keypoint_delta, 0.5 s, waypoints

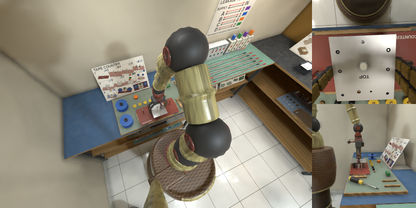R 17 849 431, 0 100 0, -93 0 -38, 115. Camera 1728, 0 87 49, 100 0 0

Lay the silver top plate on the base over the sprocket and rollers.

R500501500513500505488500496
